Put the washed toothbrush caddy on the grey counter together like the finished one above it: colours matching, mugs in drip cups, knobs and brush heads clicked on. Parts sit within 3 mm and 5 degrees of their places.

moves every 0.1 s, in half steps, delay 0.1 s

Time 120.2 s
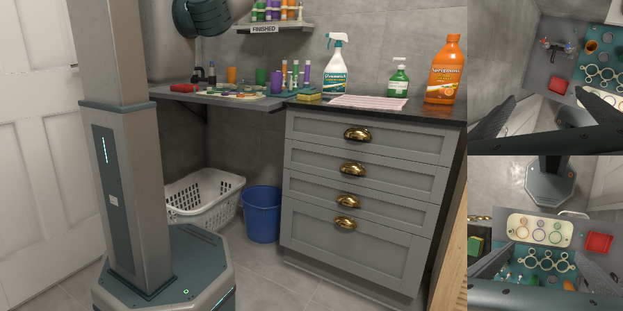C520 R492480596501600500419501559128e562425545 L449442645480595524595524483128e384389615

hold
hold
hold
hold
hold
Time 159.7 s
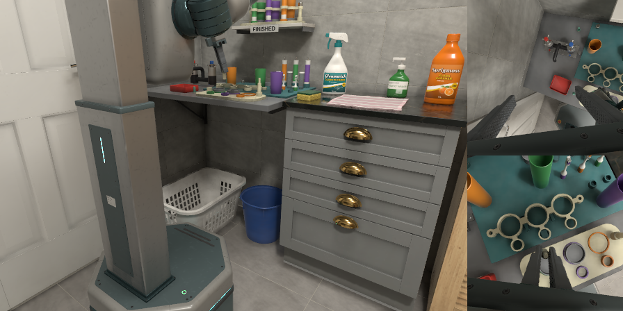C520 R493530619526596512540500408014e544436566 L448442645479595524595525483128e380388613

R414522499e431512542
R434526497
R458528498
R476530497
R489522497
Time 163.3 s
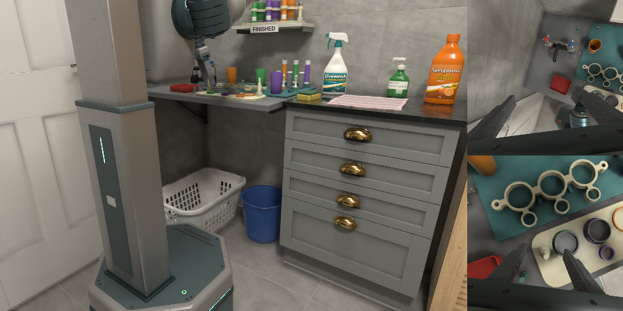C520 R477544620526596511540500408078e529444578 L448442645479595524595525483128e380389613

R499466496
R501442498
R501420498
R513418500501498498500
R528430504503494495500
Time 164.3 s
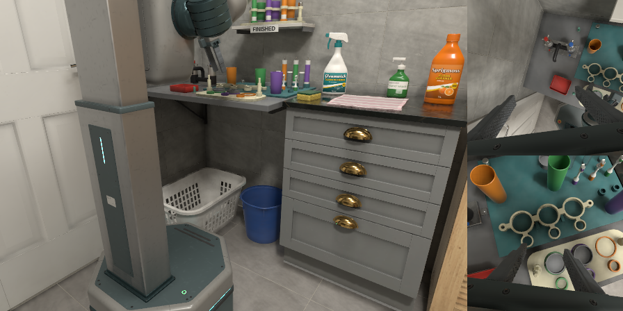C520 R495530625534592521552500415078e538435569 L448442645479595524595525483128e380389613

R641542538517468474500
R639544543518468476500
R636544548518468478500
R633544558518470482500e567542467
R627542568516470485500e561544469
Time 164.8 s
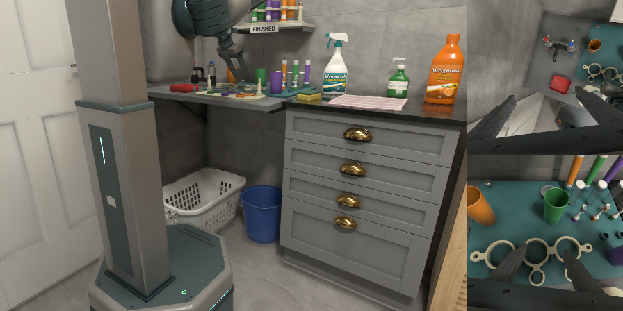C520 R520538633541583538568500427078e549438564 L448442645479595524595525483128e379388613

R617536581513474488500e551546476
R607530595508478491500e538550488
R593526599505482496500e523548499
R579520593500486500500e511542507
R560516574495492506500e503534510
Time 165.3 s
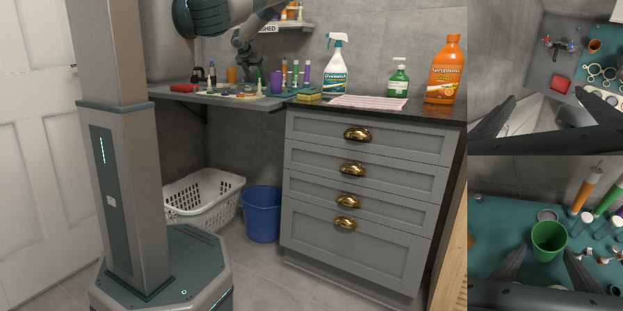C520 R543546652538578549579499439078e559448560 L449442645479595524595525483128e379389613

R540510548488496510500
R526508532485498513500
R520506525487498512500
R517504522
hold
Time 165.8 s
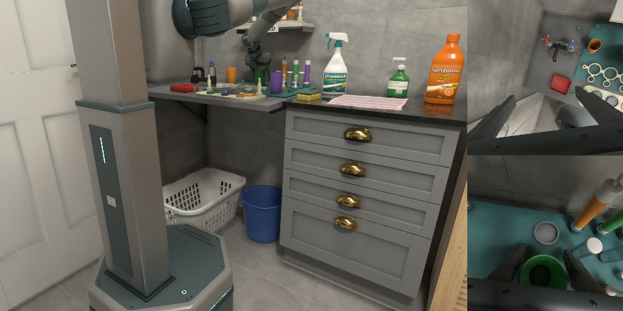C520 R550548661532584543581500441078e558452562 L448442645479595524595525483128e379389613

R506500505499500502500
R500498500
hold
hold
hold
R513498515
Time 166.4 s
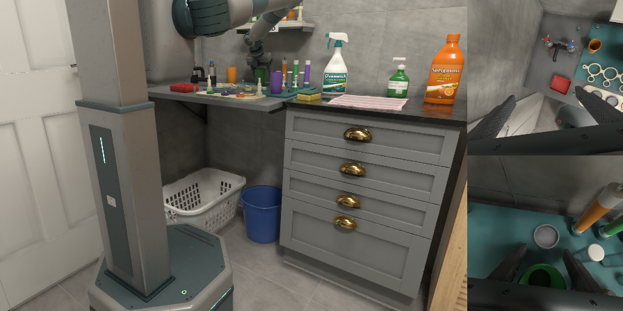C520 R550549661531585542581500441078e558453562 L448442645479595524595525483128e379389613

R524500530
R532500544
R532502544
R525500532
hold
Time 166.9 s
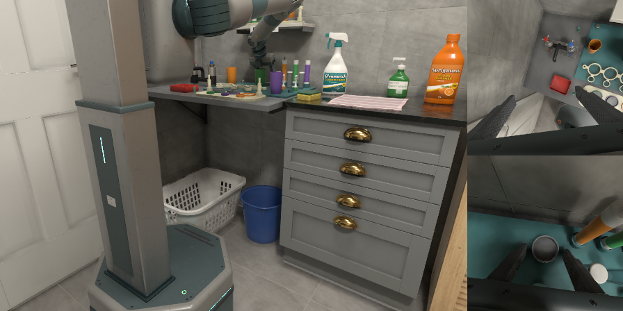C520 R555549669531585542581500441078e557457565 L449442645479595524595525483128e379389613

hold
hold
hold
hold
R499500498502500499476
hold
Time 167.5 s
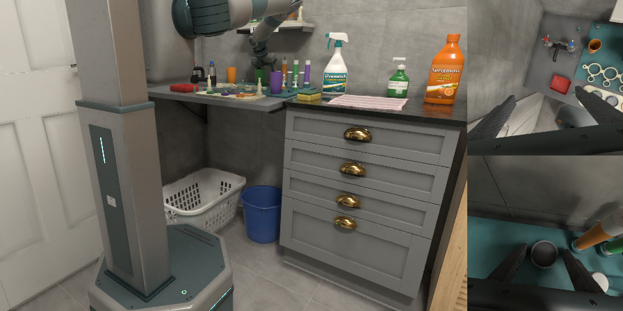C520 R556549670531585543581500441078e556458565 L448442645479595524595525483128e379389613

hold
hold
R499496496
R499488498
R498478501499500498500e491490505
R492472509503500497500e484484509
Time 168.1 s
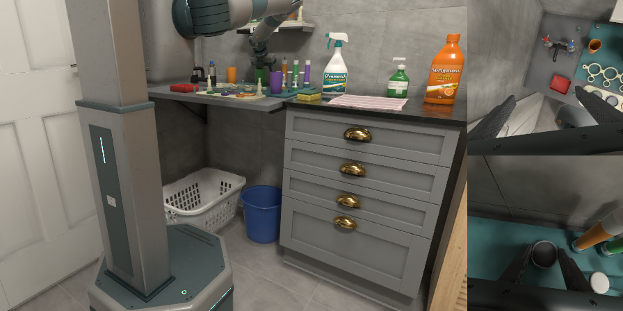C520 R556549670531585543581500441057e556458565 L448442645479595524595525483128e379389613

R485472519506502494500e476488516
R473478534510504493500
R462486545514506490500
R450494547512510490500
R440496542508512493500
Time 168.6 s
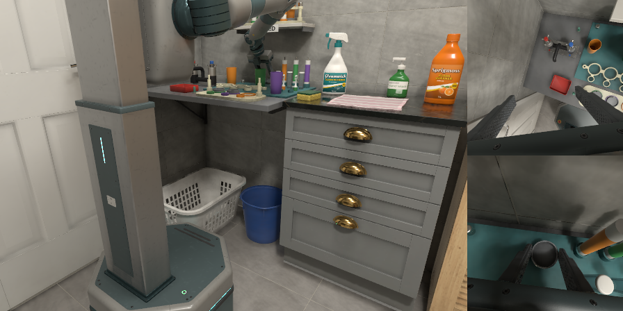C520 R553545674535582546580500440057e552455568 L448442645479595524595525484128e379389613

R431498527505514496500
R426498510502516499500
R424498490499516502500
R425496468497518503500e456490522
R426490443495518506500e471472509
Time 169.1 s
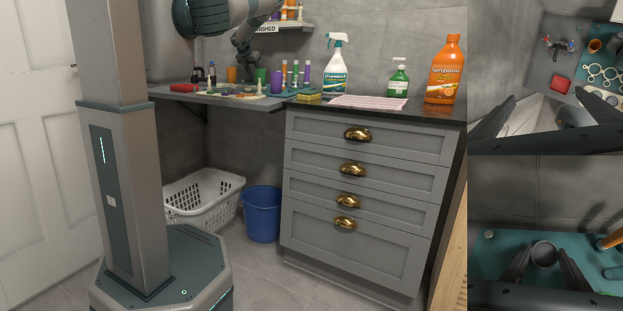C520 R539545680541579545574500432057e540457576 L448442645479595524595525483128e379389613

R427486420494518506500e483460499
R434482395494520506500e498452488
R441480376494520506500e510446478
R455478361494522506500e520440469
R469478351495522506500
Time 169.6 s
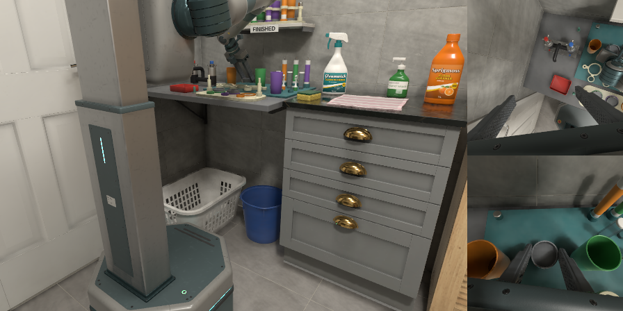C520 R525543665544582537564500424057e537449576 L448442645479595524595525483128e379389613

R482480345495524506500
R491484340495524506500
R497486340497526505500e535456456
R501488341497526503500e533458456
R505490339498528501500e529462460
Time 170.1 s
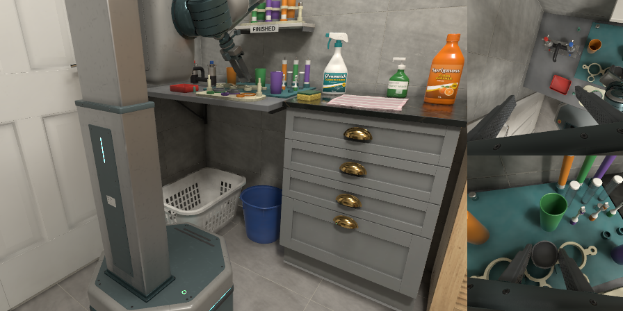C520 R521539635546584529552501415057e544437567 L448442645479595524595525483128e379389613

R507494339498528501500e528468462
R508498341498528501500e527476466
R507504347498528501500e525484471
R508510364498526501500e521494479
R507516381498522501500e517502486
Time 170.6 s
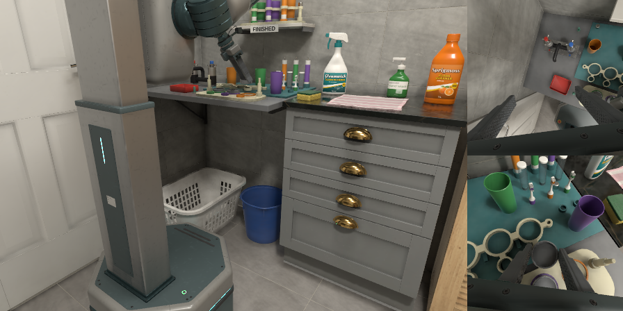C520 R522538605549585520536501407057e549431560 L448442645479595524595525483128e379388613

R507522406498518501500
R505526427498514501500
R502530451498510501500
R501532470
hold
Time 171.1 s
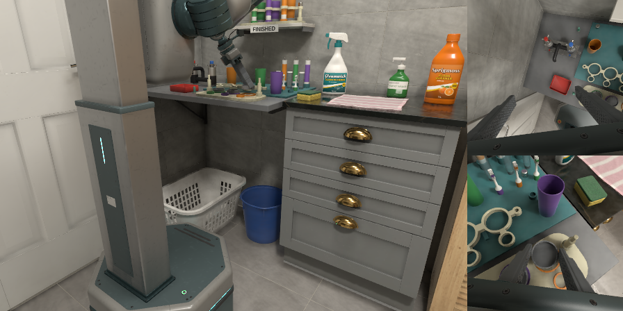C520 R523543587551585514524501403057e552432559 L448442645479595524595525483128e380388613

R500514492
hold
hold
hold
R499502498
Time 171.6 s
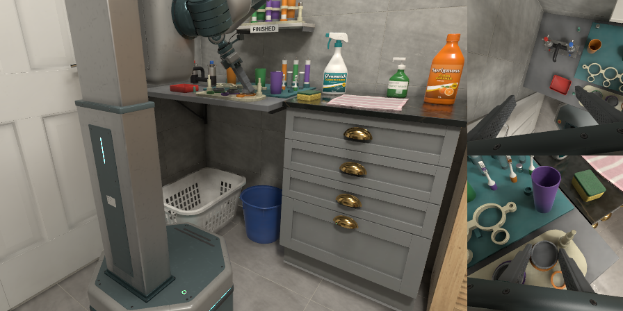C520 R523546585551585512523500403057e552435560 L448442645479595524595525483128e380388613

R500506500e509520501
R500510500e516534504
R499512498e520540502
R499512498e516534504
R501512498e509526503
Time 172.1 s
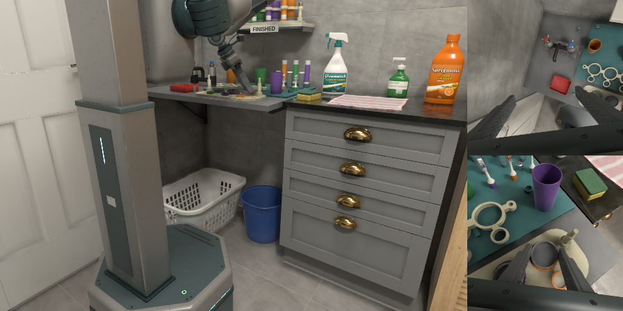C520 R523548586551585512523500403057e554438560 L449442645479595524595525483128e380389613

Re505516503
hold
hold
hold
R499502498500500500515
hold
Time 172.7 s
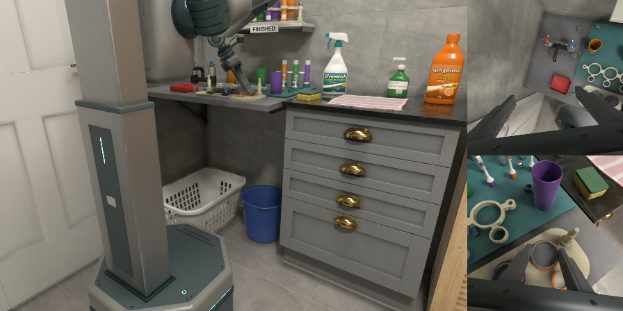C520 R523549586551585512523500403057e555441561 L448442645479595524595525483128e380388613

hold
hold
R501494496
R499478496
R498460501
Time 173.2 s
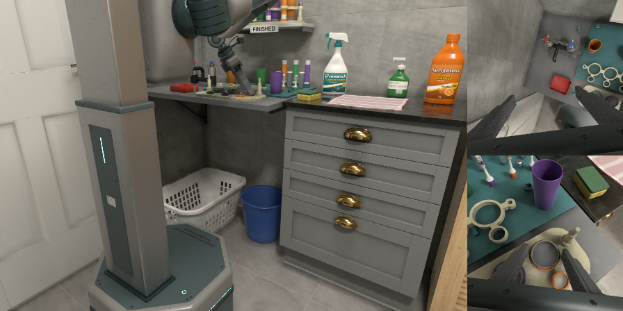C520 R523549586551585512523500403072e555441561 L449442645479595524595525483128e379388613

R495450518499492502500
R491446538498484507500
R484452570497474511500
R483458593496464514500e513480475
R480470611495458516500e515494481
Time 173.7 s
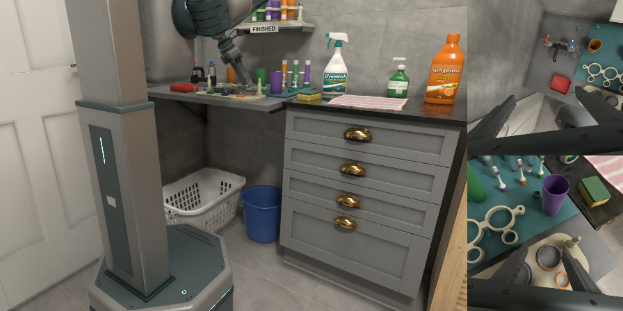C520 R522541591548586515530500405072e556435557 L448442645479595524595525483128e379388613

R479478617493454517500e515506489
R480486619491452517500e514520498
R483492620491450517500e510528505
R483498620491450517500
R484504618490452516500
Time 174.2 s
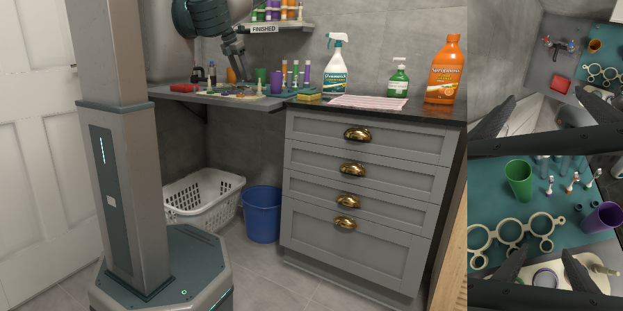C520 R518537613533592521557499418072e558436555 L448442645479595524595525483128e380389613

R483514610490456514500
R485526595491460511500
R488536569492470509500
R492540542495480506500
R496532520
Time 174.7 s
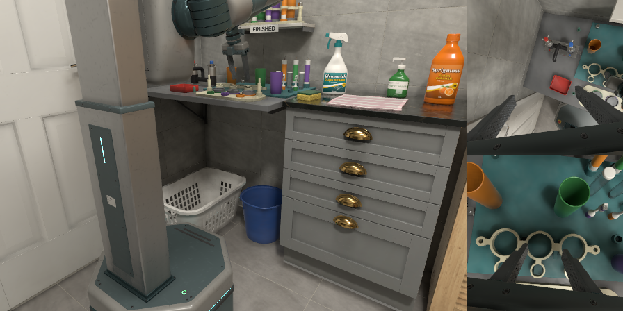C520 R515540634518596521578499438072e556445561 L448442645479595524595525483128e380389613

hold
hold
hold
hold
R501498498500500500540
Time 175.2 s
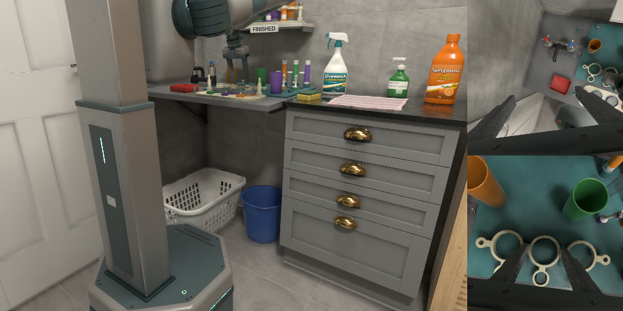C520 R514544637516597521581499441072e556449563 L448442645479595524595525483128e379389613

R501498498500500500540
R501498498500500500540
R499498496502500499516
hold
hold
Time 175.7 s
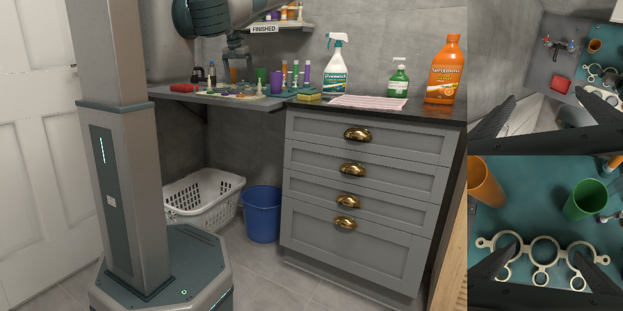C520 R514544637516597521581500441124e556449563 L448442645479595524595525483128e379389613

R501500498
R501510498
R499522498501500502500
R499532498
R499534498
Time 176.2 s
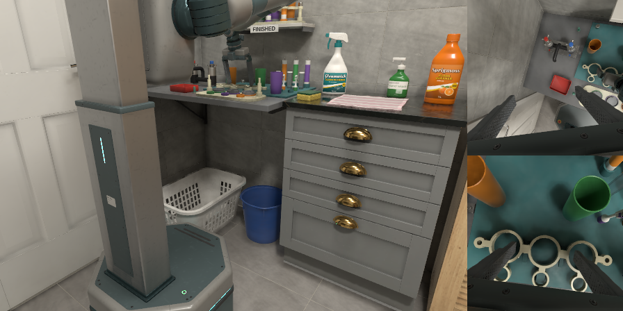C520 R514546637515596521581500441124e556450563 L448442645479595524595525483128e379389613

hold
R501512498
hold
hold
hold
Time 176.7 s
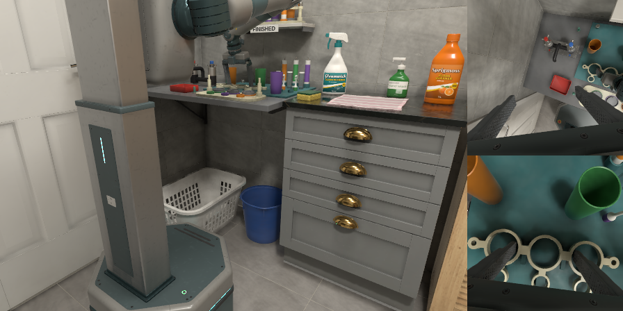C520 R515550637515597521581500441124e557453564 L448442645479595524595525483128e379389613

R499498496500500500484
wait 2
R499498498
R499494498
R501478496
R498456488e500470492
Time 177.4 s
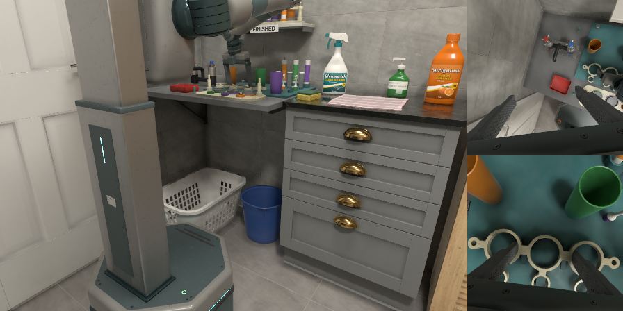C520 R514550637515597521581500441113e557453564 L448442645479595524595525483128e379389613

R496434466
R490416440
R484412409
R478414388498502501500
R473424372
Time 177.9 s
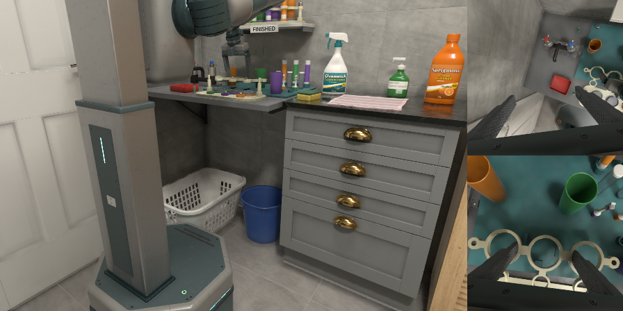C520 R513537628515596522581501441113e560441556 L448442645479595524595525483128e379388613

R467438366e518436442
R466460368e512446450
R466482381
R474506410
R482522441
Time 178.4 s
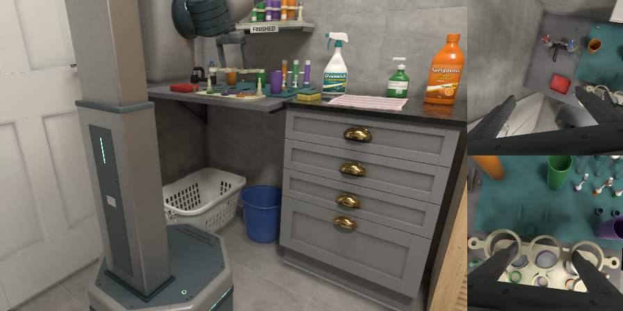C520 R507528606515596522580500441113e563431547 L448442645479595524595525484128e379389613

R491522469
hold
hold
hold
hold
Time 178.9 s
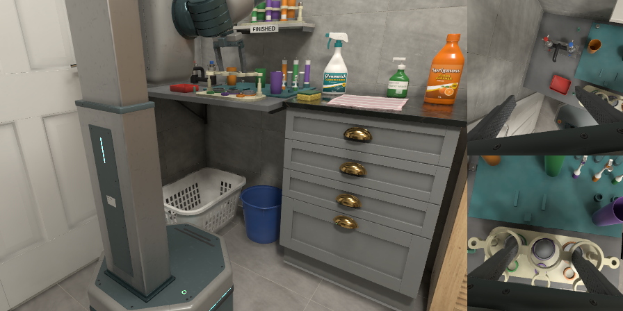C520 R505531598515597520580500440113e563432547 L449442645479595524595525483128e380389613

R499498496502500499500
hold
hold
hold
R499502498
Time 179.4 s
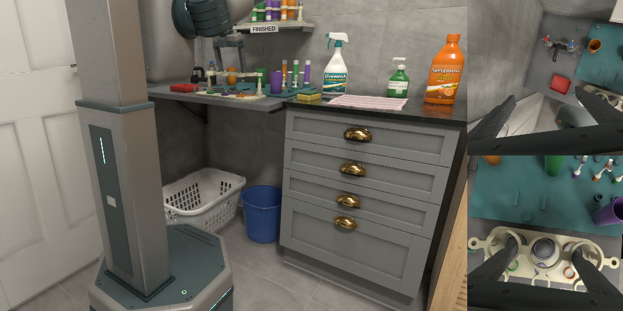C520 R505531598515597521580500441113e563432547 L449442645479595524595525483128e380389613

R499508498
R499512498500502500500
R499516498
R499522498
R499528498
